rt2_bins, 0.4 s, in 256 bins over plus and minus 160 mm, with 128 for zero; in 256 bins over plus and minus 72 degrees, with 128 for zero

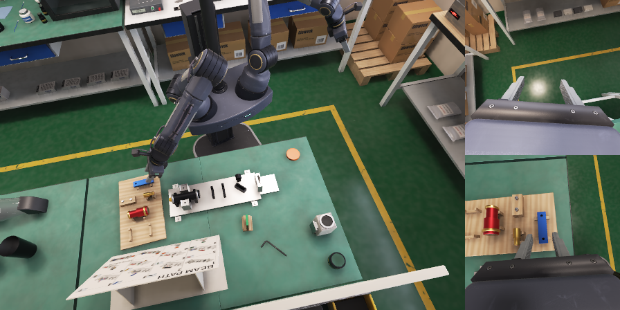R 306 -475 79, -12 -56 -82, -98 21 0, 40. L 204 540 255, 21 50 -84, 86 -50 -8, 74. Base. Camera 909 -311 1049, -47 17 -87, 44 90 -6

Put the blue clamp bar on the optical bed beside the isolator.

0 125 116 111 127 127 128 162 128 128 128 128 128 128 83 128 128 128
